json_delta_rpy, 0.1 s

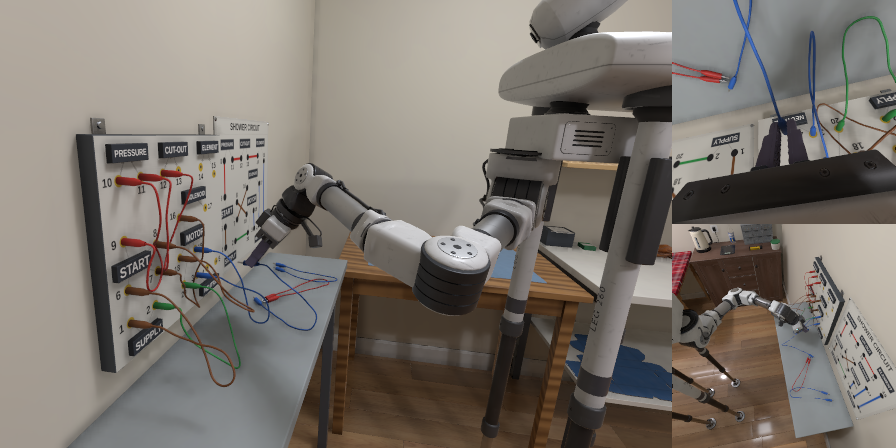R 794 -12 960, 57 -7 -82, 13 99 0, 11. Base. Camera 615 773 1247, 0 -97 -24, -100 -1 6

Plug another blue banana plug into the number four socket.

{"arm": {"position": {"x": 13.3, "y": -1.5, "z": -4.5}, "grip": 0.00}}
